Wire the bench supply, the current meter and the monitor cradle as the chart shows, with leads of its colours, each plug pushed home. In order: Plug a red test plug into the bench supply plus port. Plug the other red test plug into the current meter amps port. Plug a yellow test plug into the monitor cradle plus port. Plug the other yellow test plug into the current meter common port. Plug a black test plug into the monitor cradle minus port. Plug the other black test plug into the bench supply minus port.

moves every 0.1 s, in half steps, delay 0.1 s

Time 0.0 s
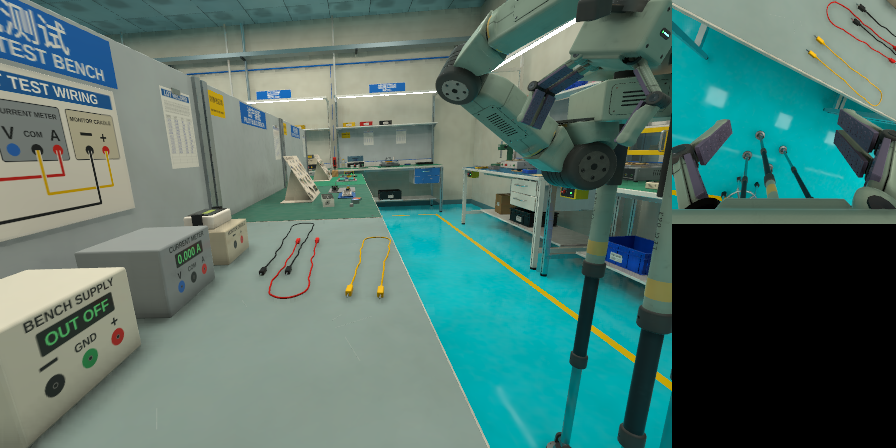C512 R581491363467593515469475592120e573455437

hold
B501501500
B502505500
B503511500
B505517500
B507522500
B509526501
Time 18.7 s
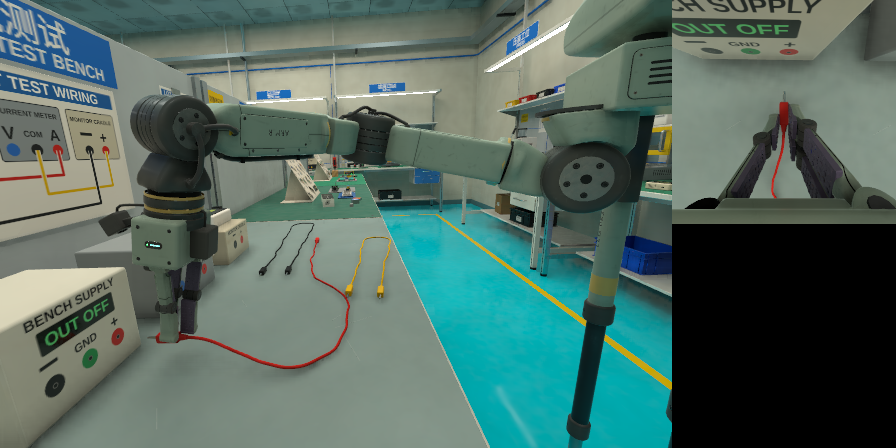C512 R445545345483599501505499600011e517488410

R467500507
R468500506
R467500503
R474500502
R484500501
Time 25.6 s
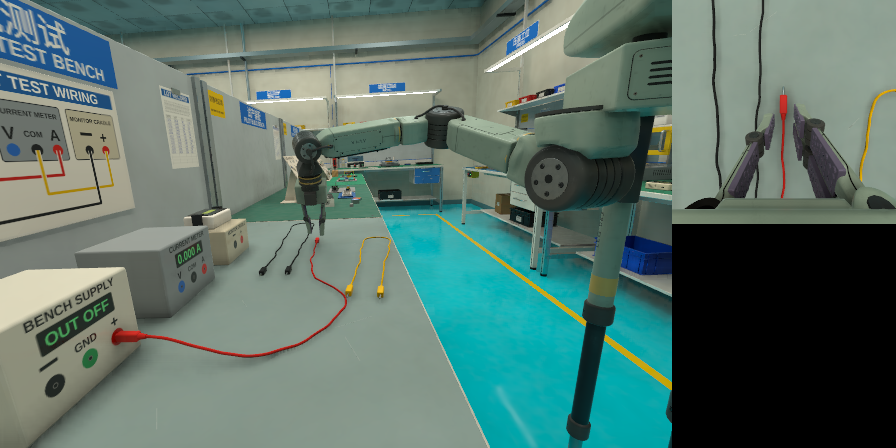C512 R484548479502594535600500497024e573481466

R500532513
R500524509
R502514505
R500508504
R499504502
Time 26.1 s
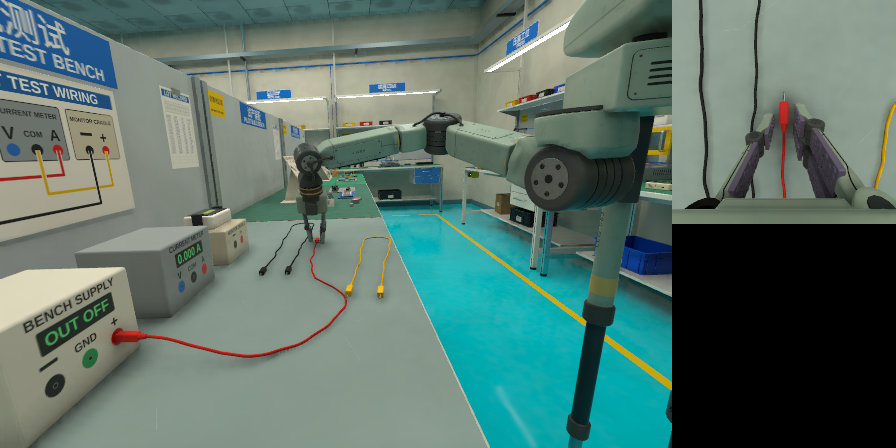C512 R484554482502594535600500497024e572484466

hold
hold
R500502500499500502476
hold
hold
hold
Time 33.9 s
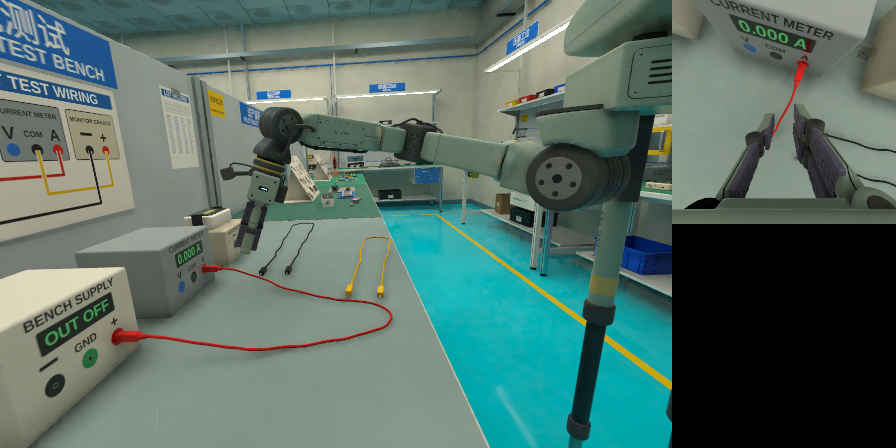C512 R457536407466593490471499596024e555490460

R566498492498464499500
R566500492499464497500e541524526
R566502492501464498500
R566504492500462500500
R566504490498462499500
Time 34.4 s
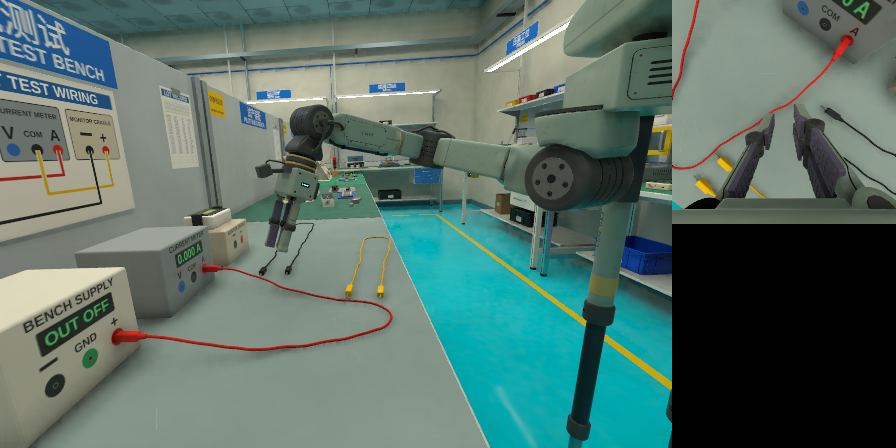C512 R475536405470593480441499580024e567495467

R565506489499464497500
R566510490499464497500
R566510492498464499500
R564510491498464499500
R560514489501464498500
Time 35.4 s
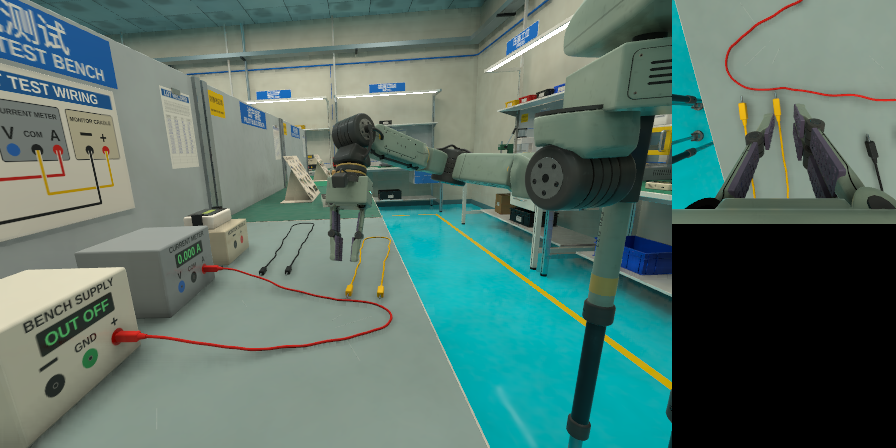C512 R505542399490593465404499527024e582508472

R506510494501484498500
hold
hold
hold
R500512500
R499526497
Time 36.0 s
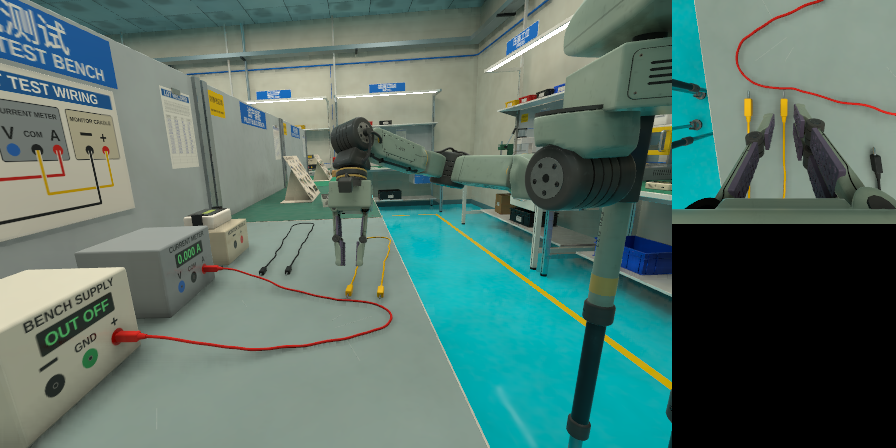C512 R506544398493593465402500520024e581509472

R498534495
R499538493
R499532493
R499524493
R498516495
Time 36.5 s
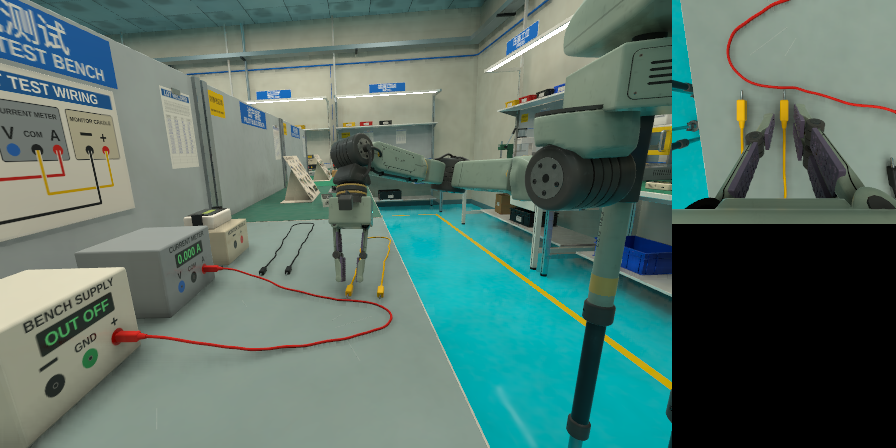C512 R506552397493593465402500520024e580514472

R500510496
hold
hold
R500502500498498499476
hold
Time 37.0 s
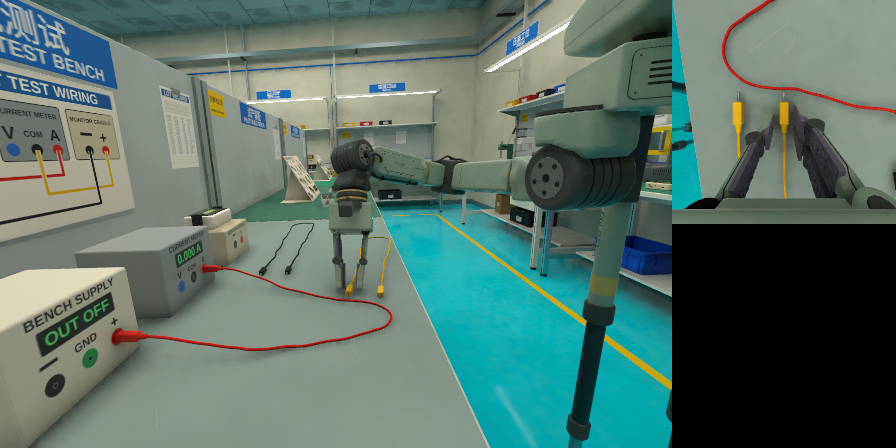C512 R506554396493593465402500520024e580514472

hold
hold
hold
hold
hold
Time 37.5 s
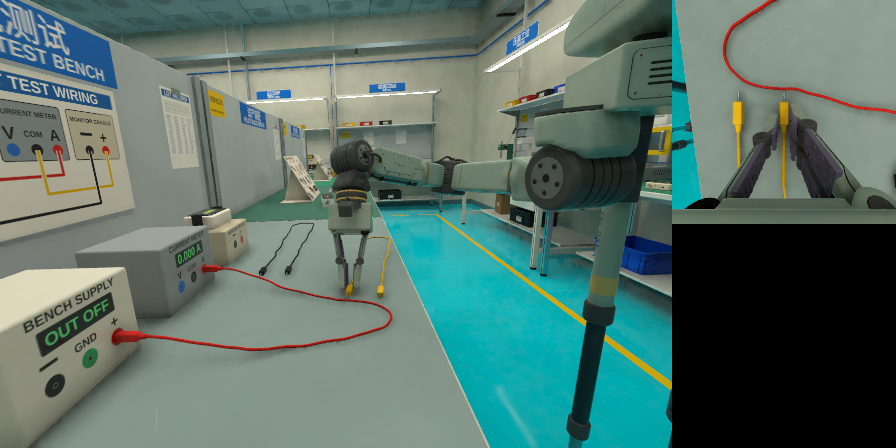C512 R505554396493593464402500519011e580515472

hold
R500496500
R500488500500502500500
R497474505500508500500
R493460514500518500500
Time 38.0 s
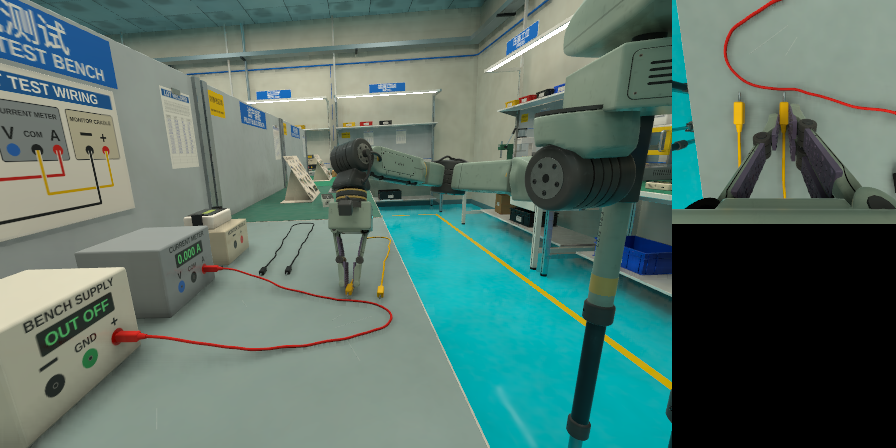C512 R505552396493593464402500520011e580513472

R481452531500526500500
R470456552500532500500
R461462570500536500500
R454472578500536500500
R451480580502538501500
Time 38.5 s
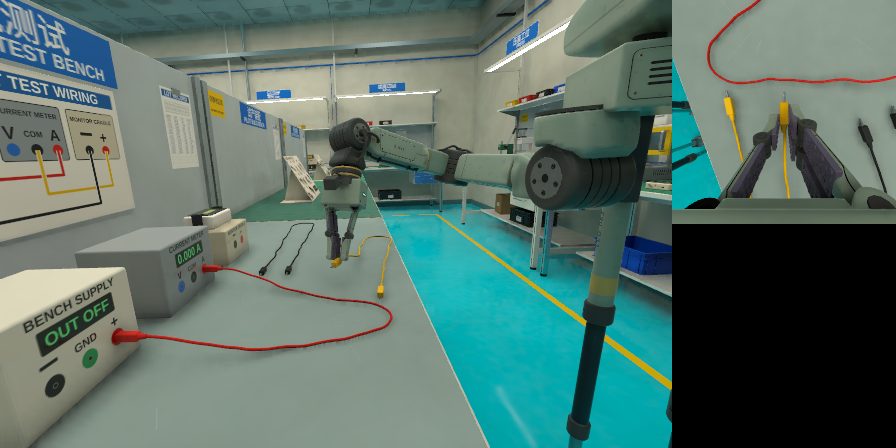C512 R498541409484593467411501546011e584506473

R449486579502538501500
R446490580502538501500
R447494578502536501500
R444496579502538501500
R445498577500538500500
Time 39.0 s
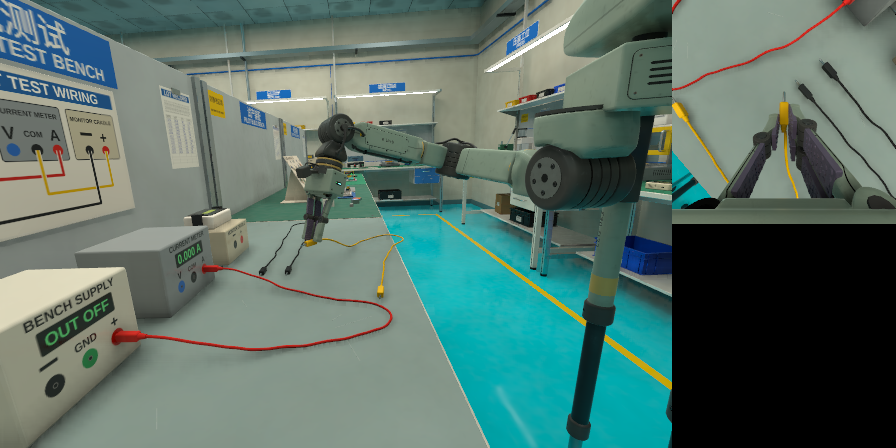C512 R484538431474593475432501574011e584502473

R444502577502536501500
R442506576502536501500
R438508574502538501500
R438510571502538501500
R434514569502538501500
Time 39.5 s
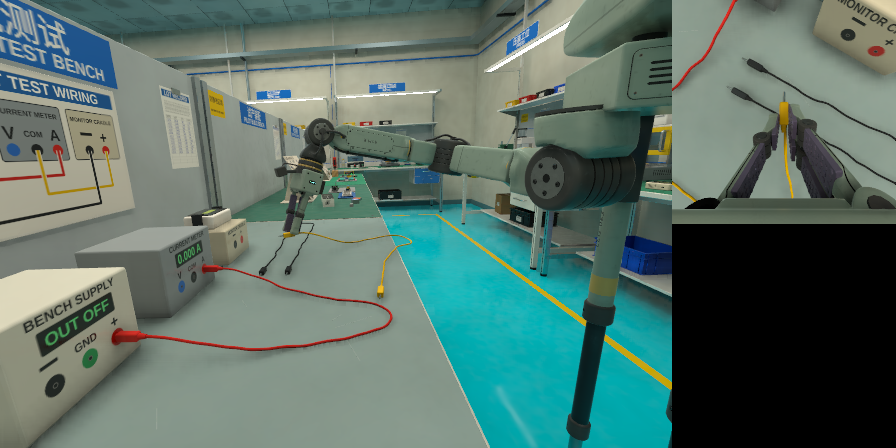C512 R469539452468594486462501592011e576499470

R434518565502538501500
R439520551502538501500
R446520535504538502500
R456520520504534502500
R468516508502526501500e479508489
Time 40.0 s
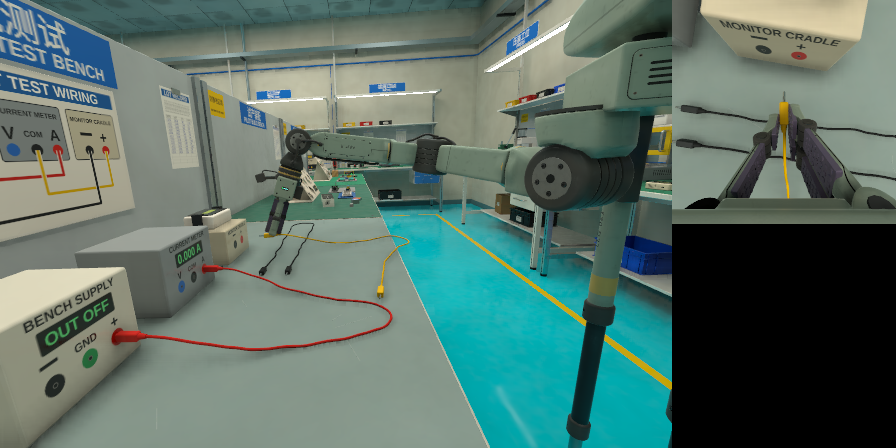C512 R453544466465594498495500600011e563499466

R483510502501516503500
hold
hold
hold
R489500499
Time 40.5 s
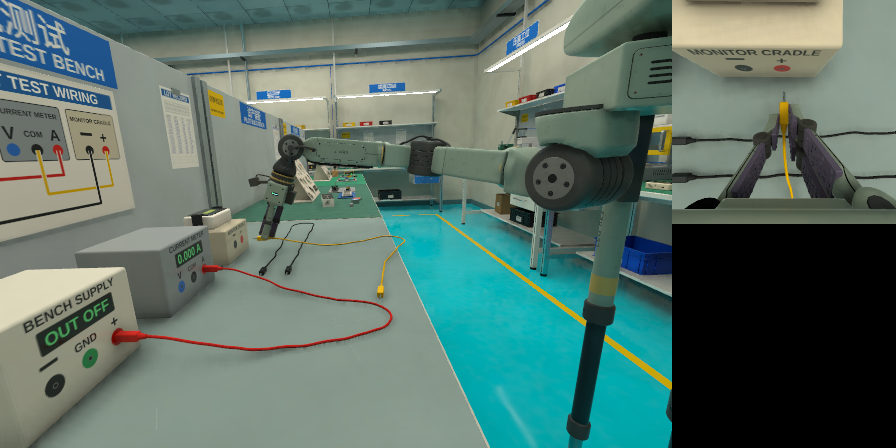C512 R450546467464593502505500600011e562500465

R477500497
R471500496
R472500497
R478498499500500500500
R486498501
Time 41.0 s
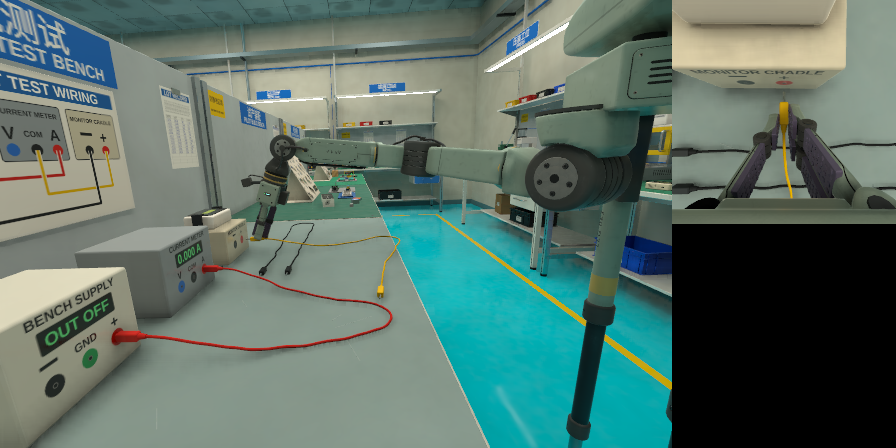C512 R444546466464593502505500600011e555500462

R488500501
R488500501
R485500499
R482500500
R479500500
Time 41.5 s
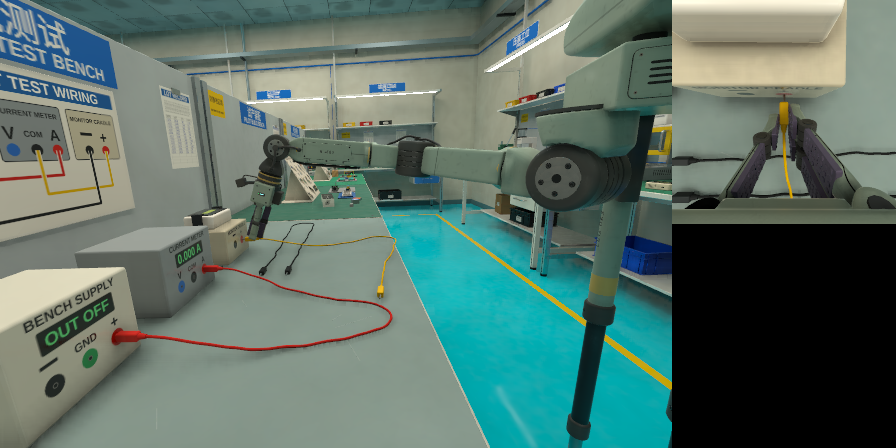C512 R441546466465594502505500600011e551500459

R479500500
hold
hold
R498500499
R503500499
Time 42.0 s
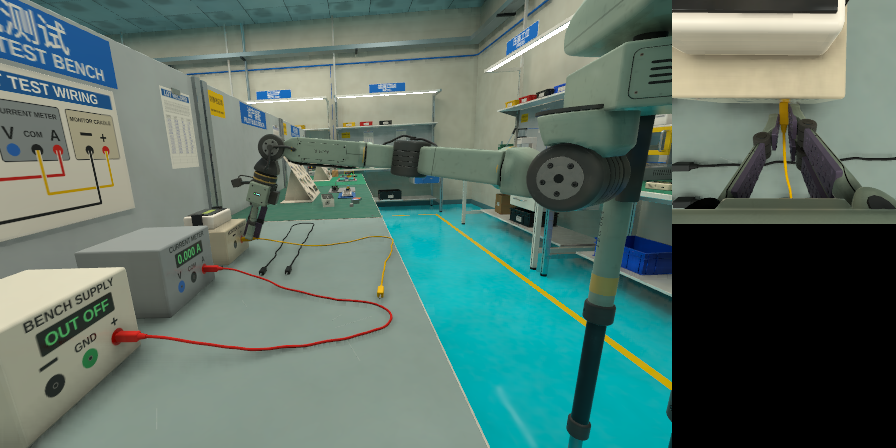C512 R439546467466594502505500600011e550500458

R505500498
hold
hold
R503498499499500497513
hold
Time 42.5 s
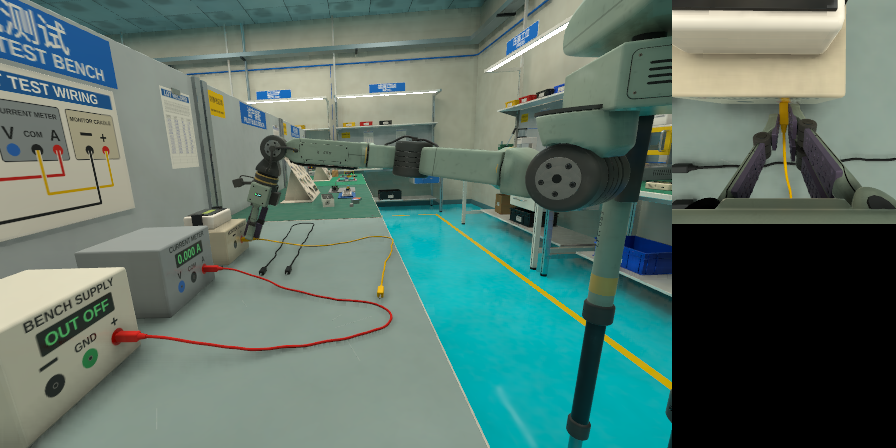C512 R439546467464593502505500600011e551500459

R503498499500500500500
hold
hold
hold
R501500498
R504494500
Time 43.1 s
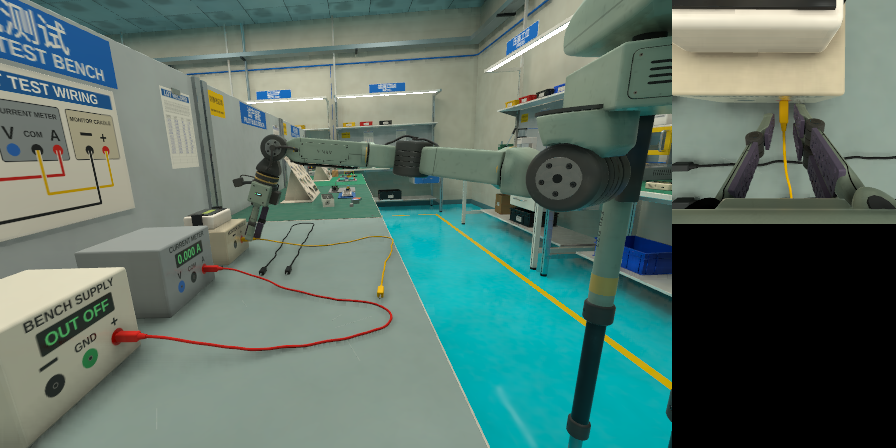C512 R440545466464593502506500600024e551500459

R510484498
R524474493500498500500
R540468485500494500500
R558470472500484500500
R572474459498474499500
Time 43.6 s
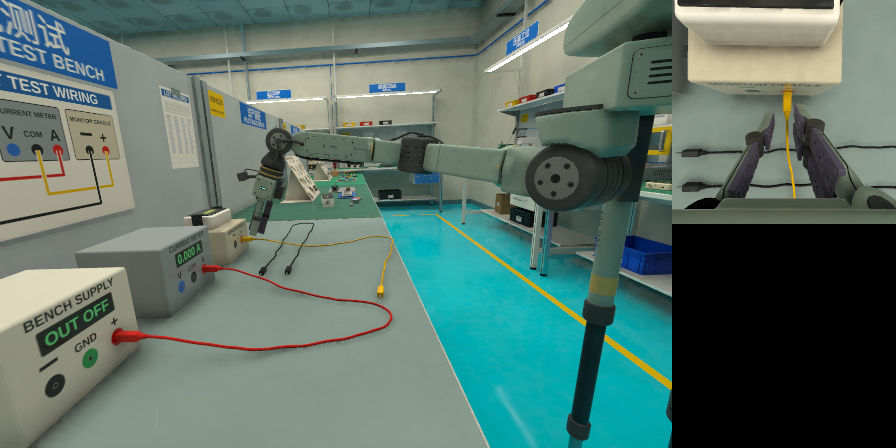C512 R446540464464593501502500600024e560496464

R578482451499466497500
R579488445499464497500
R577492439498464499500
R577496439498462499500
R576498438499462497500
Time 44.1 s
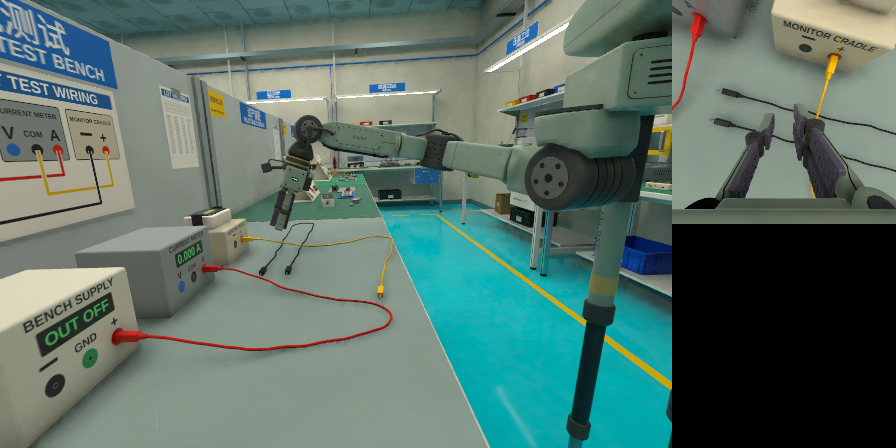C512 R467536449465593491472499596024e577497471

R576500434499462497500
R576502434498462499500
R575504436498462499500
R573506435499462497500
R572508432499462497500
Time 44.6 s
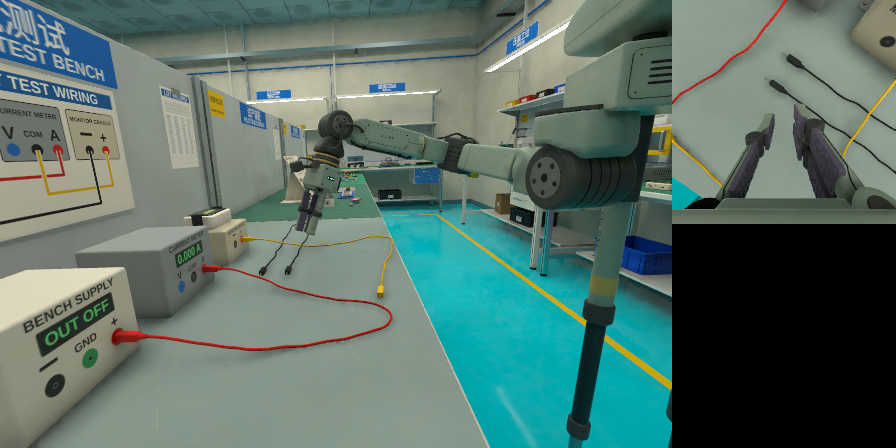C512 R487536432470593480441499581024e589501473

R571508429499462497500e522524505
R570508433499464497500
R570510431497462496500
R570512431498462499500
R567514429498462499500
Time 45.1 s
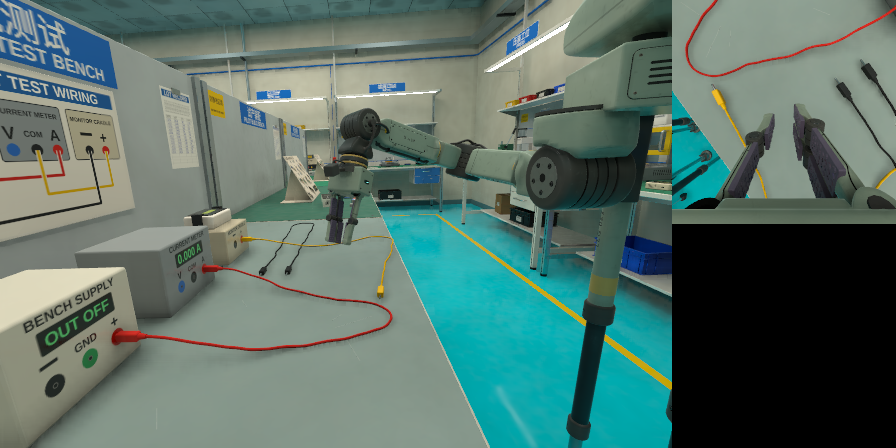C512 R506538413480594471417500556024e594506474

R562514433499462497500
R551514443499462497500
R540516454498464499500
R525514470498472499500
R512512481498480499500
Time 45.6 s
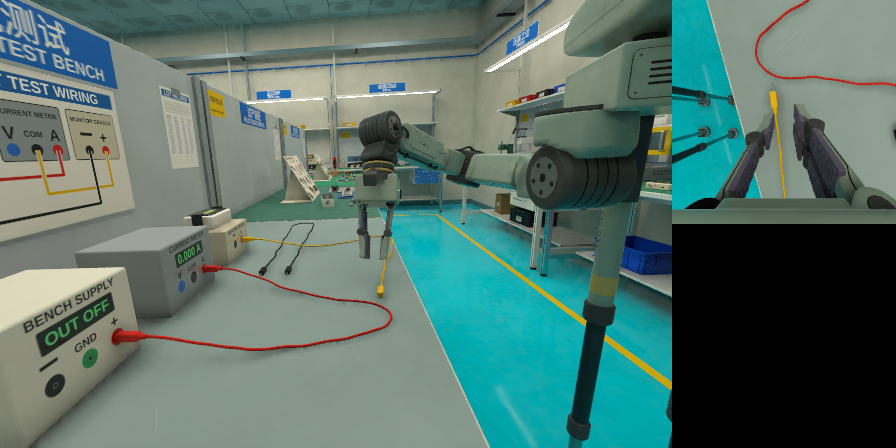C512 R520542398491594466403500526024e592510474

R505506491500488500500
hold
hold
hold
R499514497
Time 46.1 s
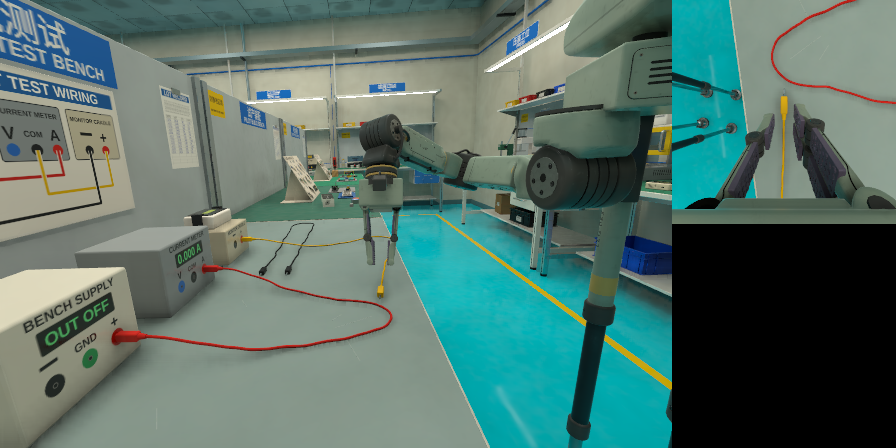C512 R521543396493594466402500519024e591511474

R498528495
R497538489
R498538487
R499532488
R499524493
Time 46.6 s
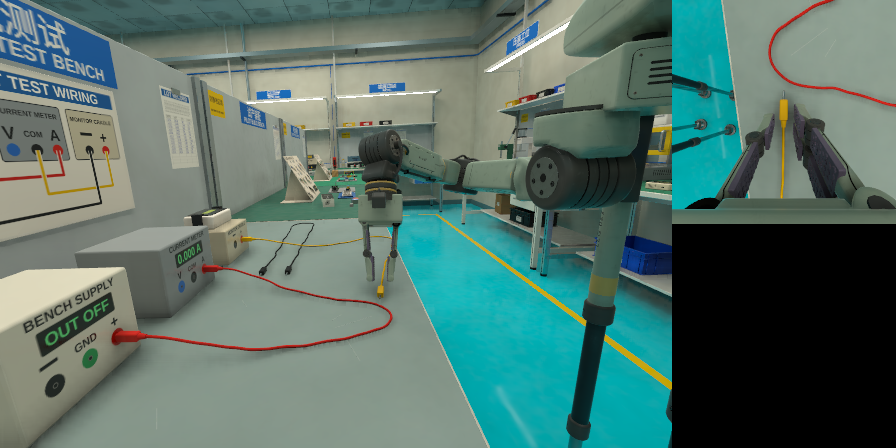C512 R520552394493594466402500519024e590515473

R498516495
R499508497
R501504498
hold
hold
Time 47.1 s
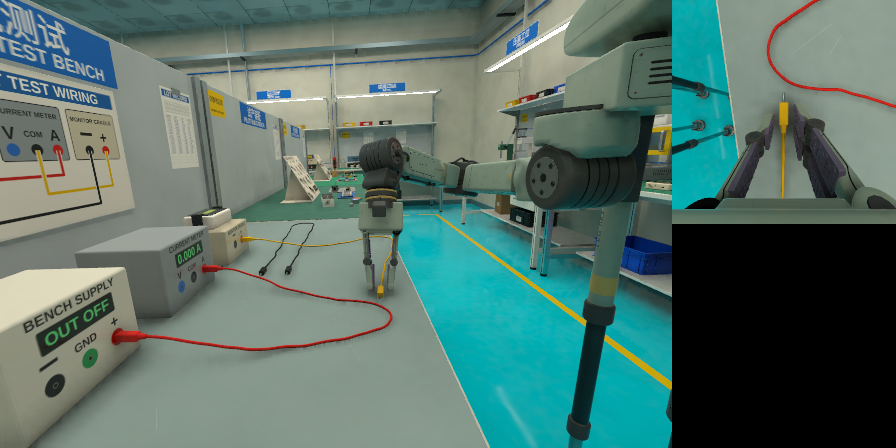C512 R520554393493594466402499519024e590516473

R500502500499500497476
hold
hold
hold
hold
hold
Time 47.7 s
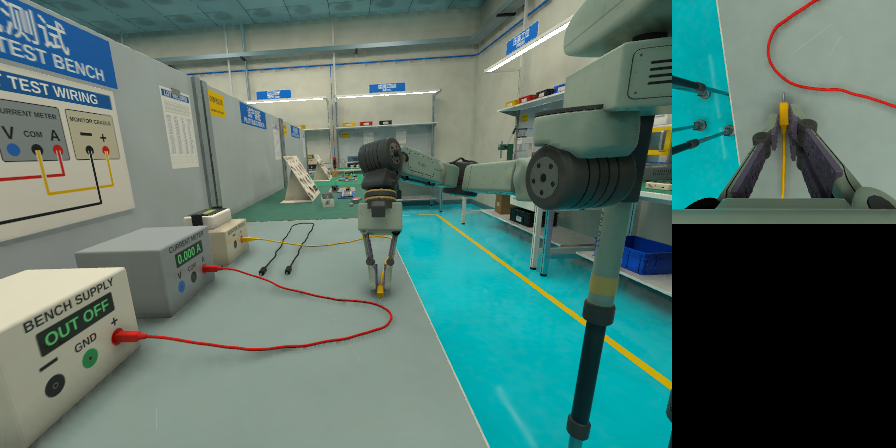C512 R520554393494594466402500519012e590516473

hold
hold
R500498500
R500492500500502500500
R496478500500508500500
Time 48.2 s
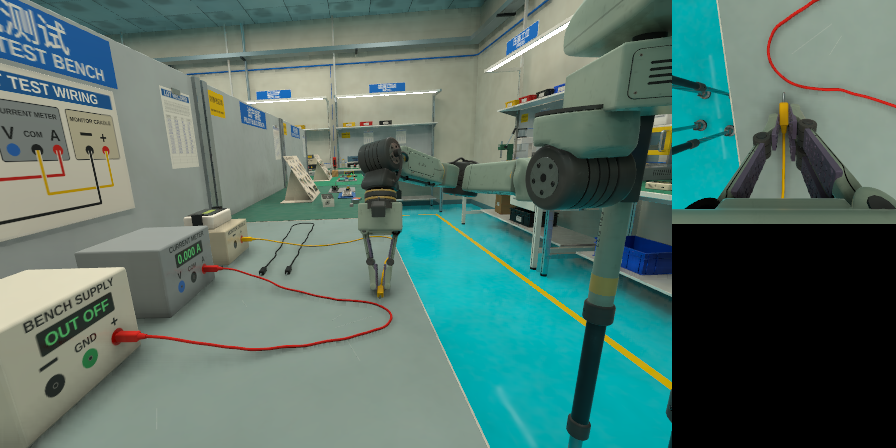C512 R520554393494594465402501519011e589516473

R491464500500518500500
R478456502500526500500
R460452504500532500500
R442460503500536500500
R428468503499538502500
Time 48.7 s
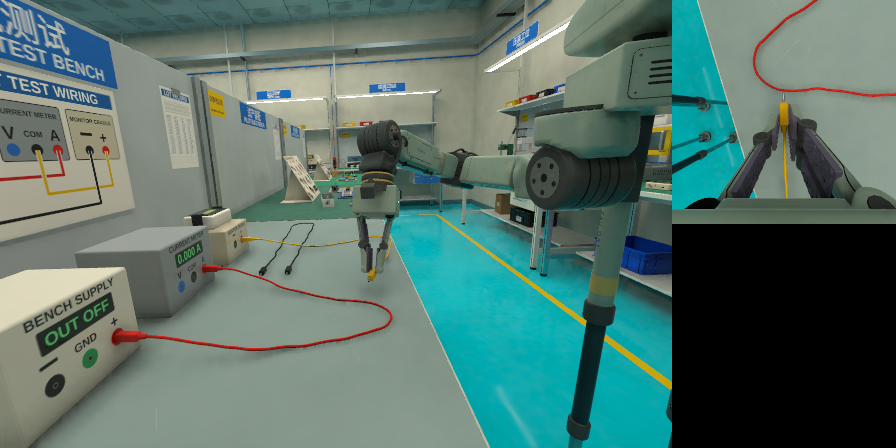C512 R513543394487594468408501540011e585506473

R424478503499536502500
R422484506502538501500
R420490505502538501500
R420494505501538503500
R420498505501538503500
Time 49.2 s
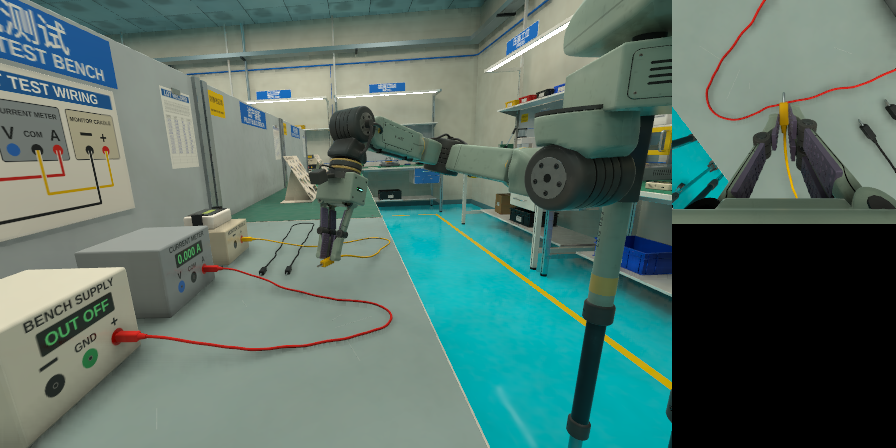C512 R493539395477594475428501569011e572498469

R420500505501536503500
R420504505500536500500
R418506504499538502500e445488471
R419510503501538503500e446490469
R421512504502538501500e445490467
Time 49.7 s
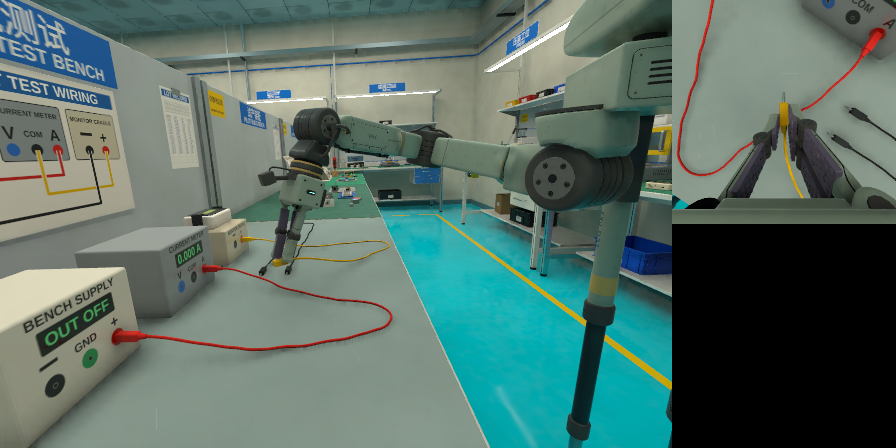C512 R471539396469594484456501590011e557493462

R423514504502536501500e448492466
R423518504501538503500e447496463
R430520504501538503500
R444520502502538501500
R462518500502532501500
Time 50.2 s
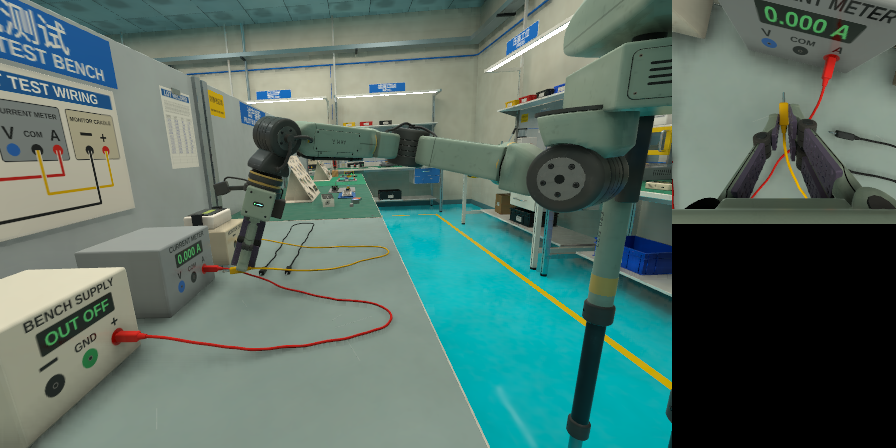C512 R451543397466594496489501599011e544492452

R478514499502524501500
R488510501502516501500
hold
hold
R500500500
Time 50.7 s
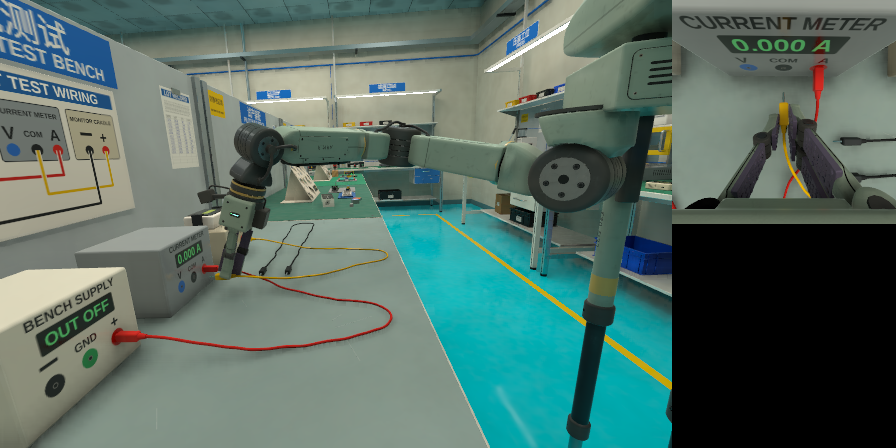C512 R446546397465594503505499600011e541491449

hold
R494500499500502500500
R484500501
R475500500499502502500
R470500502
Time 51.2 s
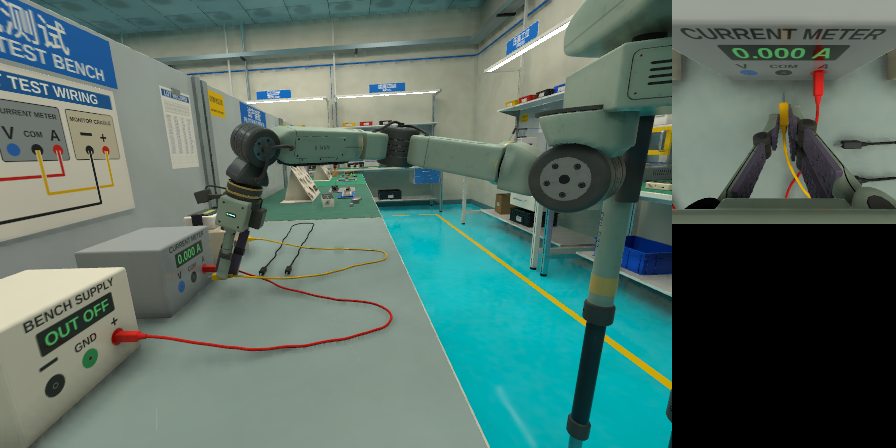C512 R443546398465594503507500600011e539492447

R475500500
R482500500
R486500501
R486498501
R486498501
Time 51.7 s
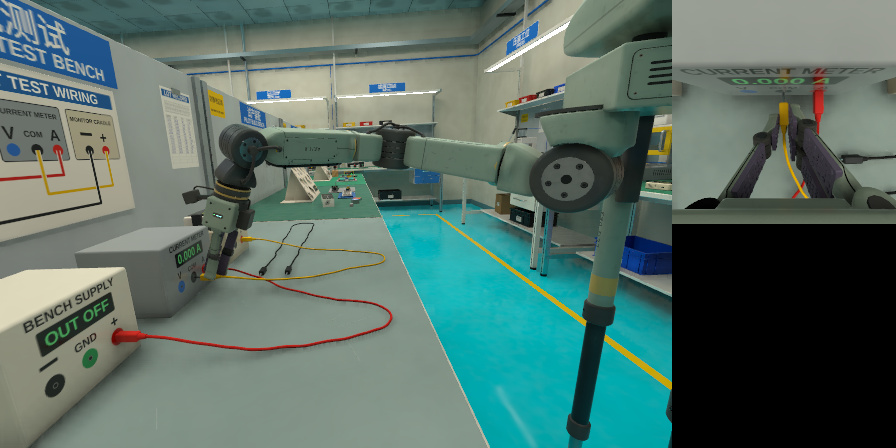C512 R438546398465594503507500600011e536492445

R484500501
R481500501
R481500501
R481502501
R483502502
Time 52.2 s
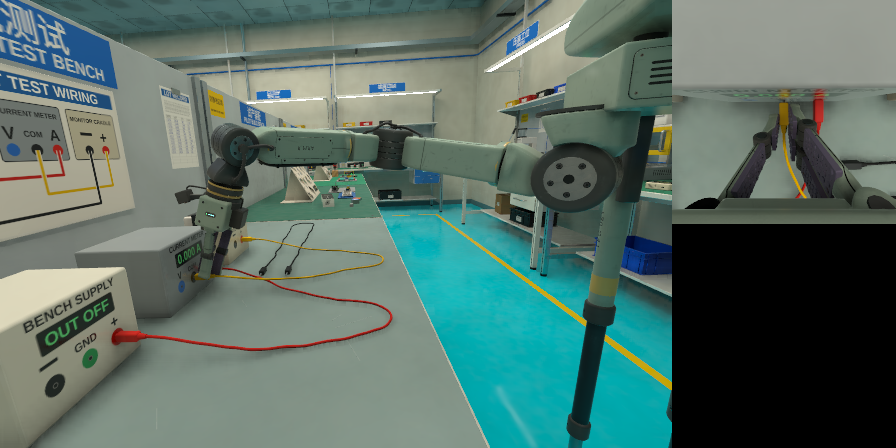C512 R435546398466594503507500600011e534493442

R493502501
R500502500
R504502500
hold
hold
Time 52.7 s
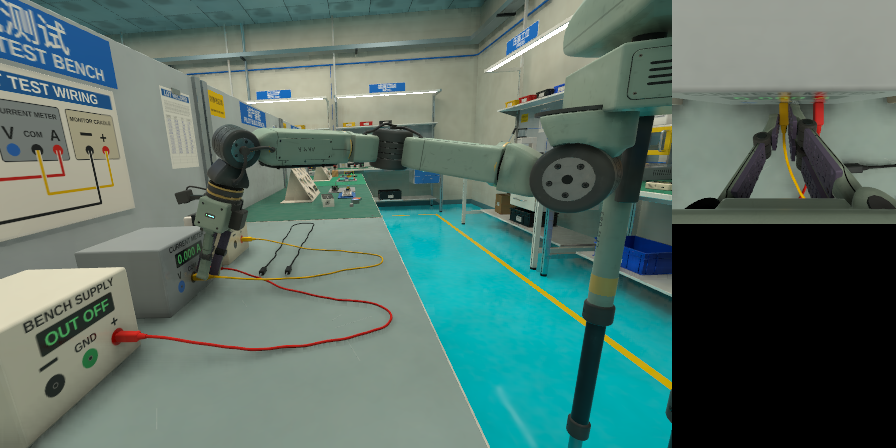C512 R435546398464593503507500600011e534493443

R503500499499502497513
hold
R500500500500500500500
hold
hold
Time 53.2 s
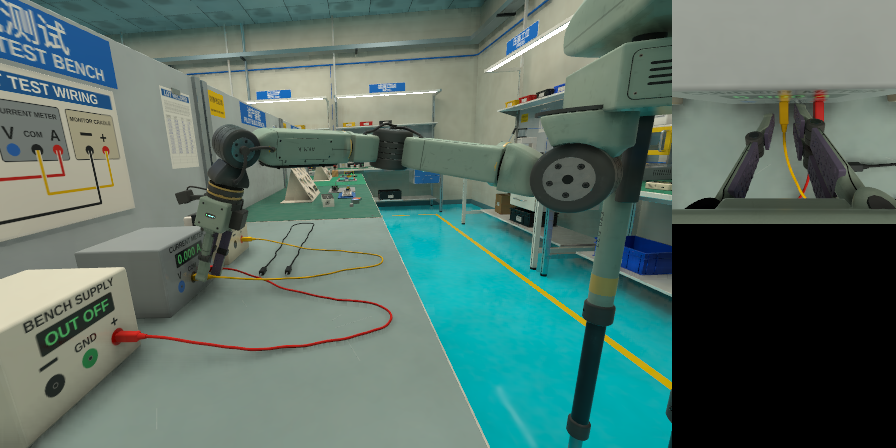C512 R435546398465594503507500600024e534493443

R502496501
R504492500
R507486499500498500500
R511482501500494500500
R516478504500484500500
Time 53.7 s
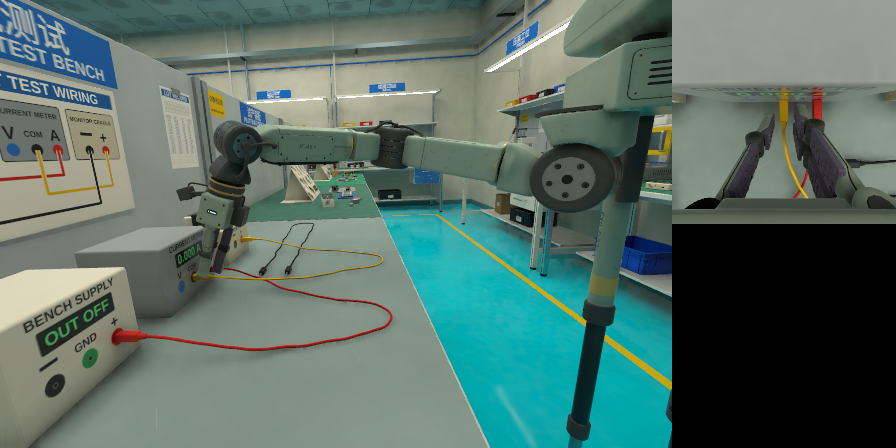C512 R437543398464593502505500600024e536491444

R521476507500474500500
R525476513500466500500
R527480517500462500500
R527484521498462499500
R525488525498462499500
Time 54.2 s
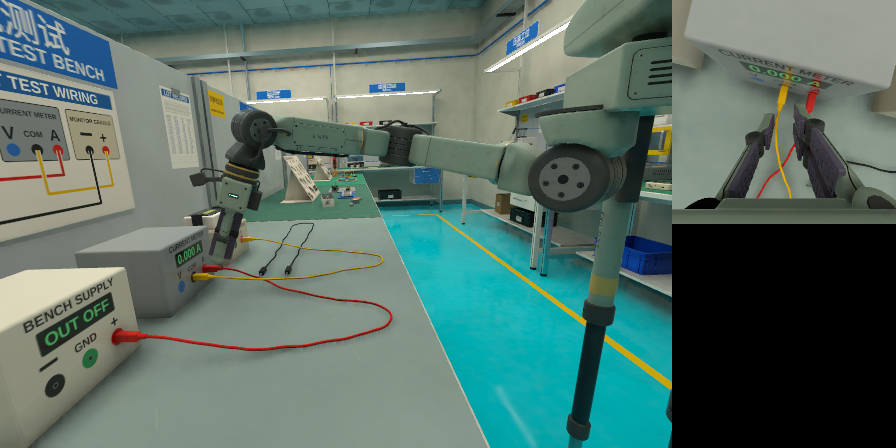C512 R444537401465593491475500597024e543492451

R524490528500464500500
R522494532501464498500
R521498534501464498500
R518500534500464500500
R518502534500462500500
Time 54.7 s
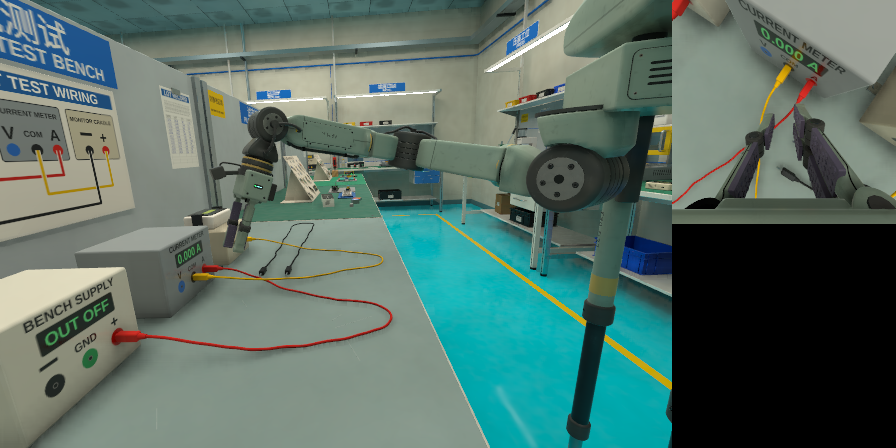C512 R450536410470593480444500583024e549496457

R515504535498462499500
R513504536498464499500
R513506536500464500500
R513508536500462500500
R511508535500464500500
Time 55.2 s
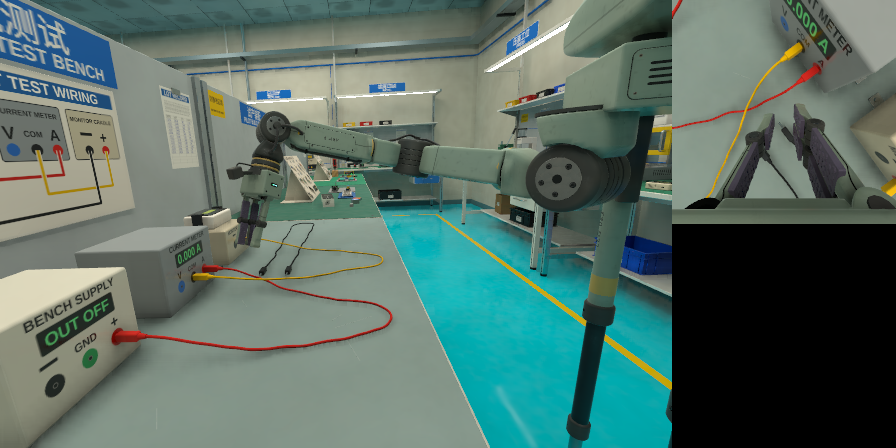C512 R453537420479593470419500558024e552500459

R510510537500462500500
R509512534500462500500
R508516532500464500500
R506516528502464501500
R503518524503462499500
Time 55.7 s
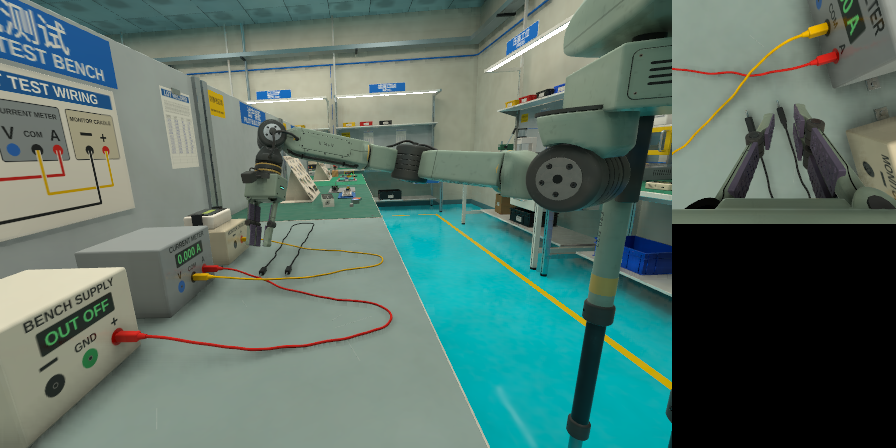C512 R456541429490593465404500527024e550503458

R502516517501464498500
R501514507500472500500
R501510503500480500500
R500504500500490500500
hold
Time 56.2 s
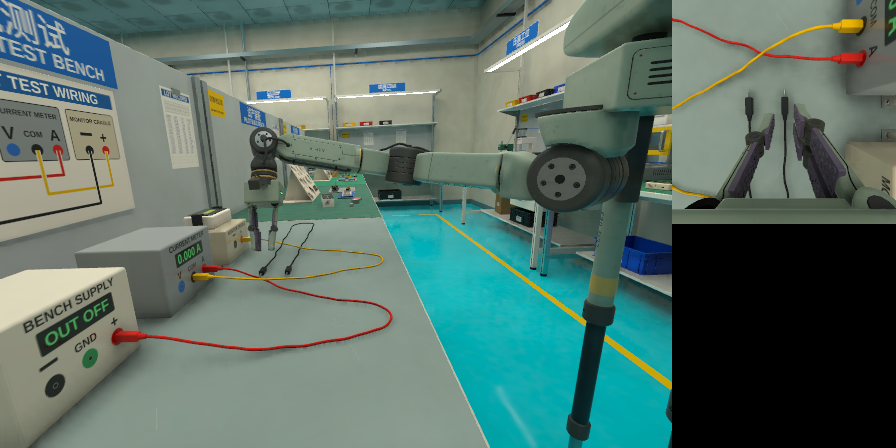C512 R456544431499593463400500504024e546504455

hold
R499512497502500501500
R498524495
R498534490
R499536488
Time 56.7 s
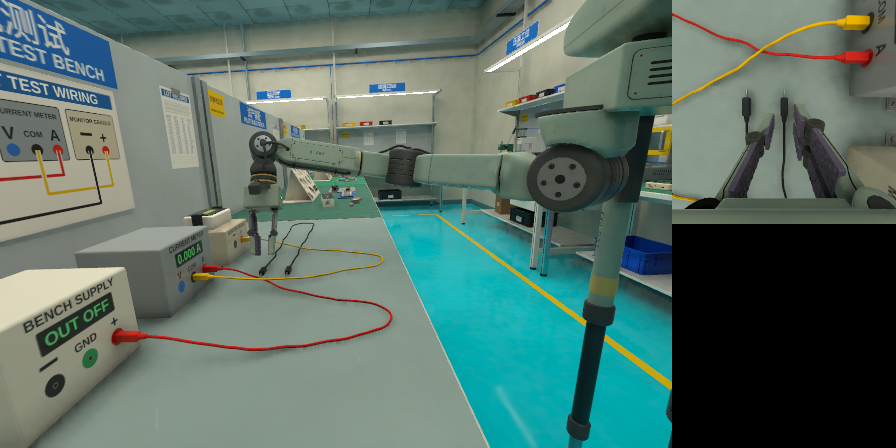C512 R456548430499593464400500504024e546507456

R499532488
R499524493
R500516496
R499510497
R499504497
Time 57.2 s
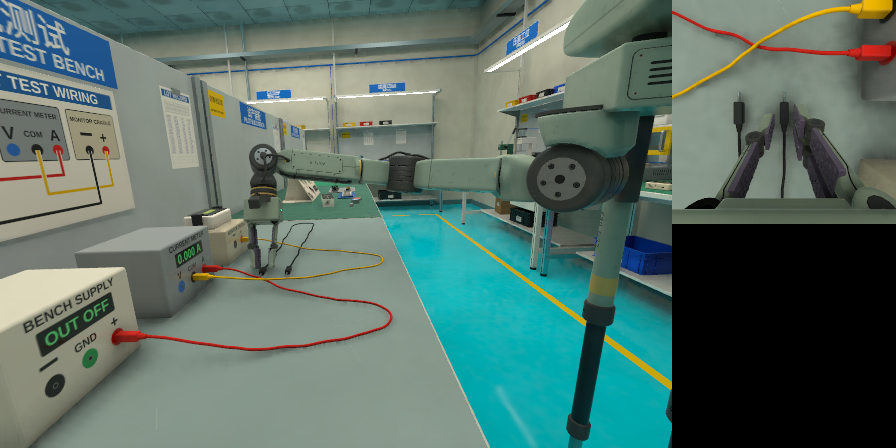C512 R456554428499593464400500504024e546510456

hold
hold
hold
R500502500500500500476
hold
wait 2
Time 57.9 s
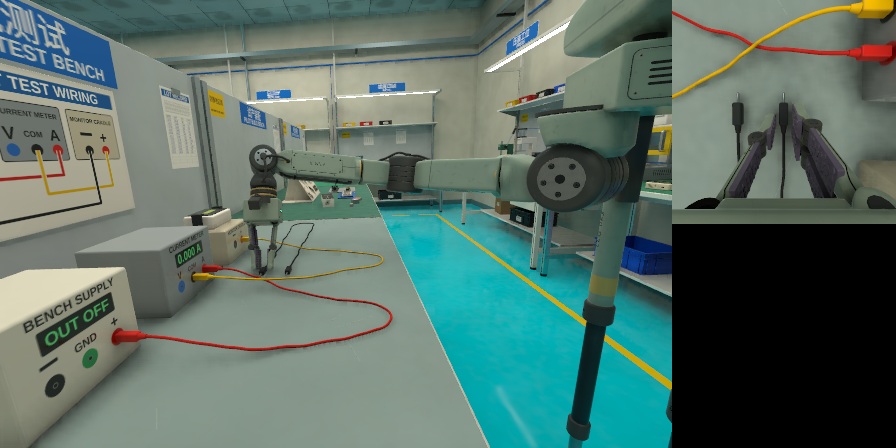C512 R456554428498593464400500504013e546510456

hold
hold
hold
hold
R500498500
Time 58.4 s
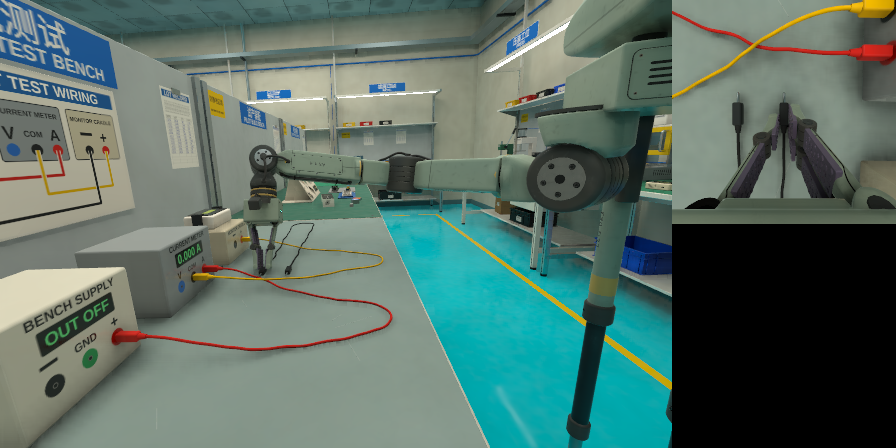C512 R456554428498593464400500504011e546510456

R500496500
R500490500500506500500
R500484500500518500500
R502478501500526500500
R503472504500532500500
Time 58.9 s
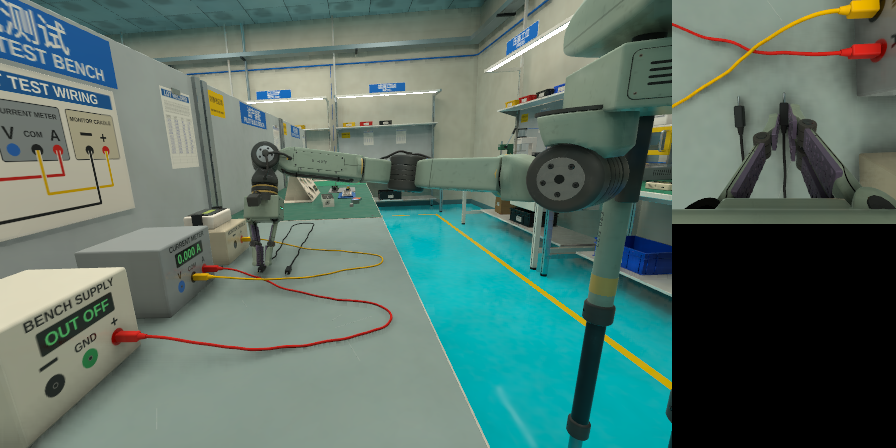C512 R456551428494593465401500515011e548508457

R502472510500536500500
R501472516500538500500
R499476522498538499500
R499482527498536499500
R498486529500536500500
